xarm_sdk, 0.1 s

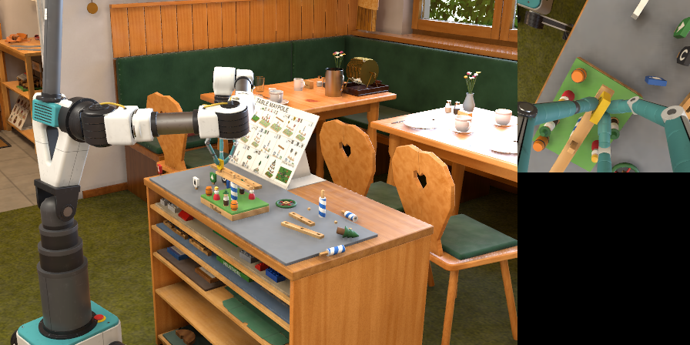R 525 -226 913, -7 0 -100, 98 -19 -7, 8, tips 0 -13 199, 6 5 198, -8 6 198. Base. Camera -986 -1862 1628, 68 66 -32, 69 -72 0
arm.set_servo_cartesian([525.3, -226.0, 912.5, -176.0, 1.0, 79.1])
arm.set_gripper_position(37)
arm.move_thumb(0.0, -13.3, 199.2)
arm.move_index(5.5, 5.3, 198.4)
arm.move_middle(-7.8, 5.6, 198.2)
base.move(0.0, 0.0, 0.0)

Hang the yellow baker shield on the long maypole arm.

arm.set_servo_cartesian([525.7, -226.3, 905.6, -176.0, 1.1, 79.2])
arm.set_gripper_position(0)
arm.move_thumb(0.0, -8.3, 197.7)
arm.move_index(7.0, 2.3, 197.4)
arm.move_middle(-8.3, 3.6, 197.5)
base.move(0.0, 0.1, 0.0)
